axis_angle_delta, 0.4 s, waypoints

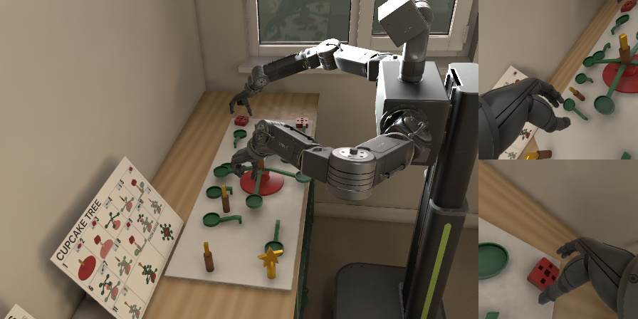R 666 -416 67, -1 1 -100, 98 -22 -1, 77, tips 12 -5 105, 20 84 106, 5 84 106, -9 34 55, -18 33 50. L 504 218 214, 0 0 -100, -94 34 0, 27, tips 13 -20 105, 20 -59 105, 6 -59 105, -9 -33 56, -18 -33 50. Base. Camera 249 1221 991, 22 -79 -57, -97 -21 -8

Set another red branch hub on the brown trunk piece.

right position: 0.2 -0.2 -0.4; rotation: -0.18 -0.70 -0.69 1.0; thumb: 0.0 -0.1 0.0; index: 0.0 -0.1 0.0; middle: 0.0 0.0 0.0; ring: 0.0 0.0 0.0; little: 0.0 0.0 -0.1
left position: 0.0 0.0 0.0; rotation: -0.99 -0.09 -0.05 0.1; gripper: 2.7; thumb: -0.1 0.0 0.0; middle: 0.0 0.0 0.0; ring: 0.0 0.0 -0.1; little: 0.0 0.0 0.0
base: 0.0 0.0 0.0
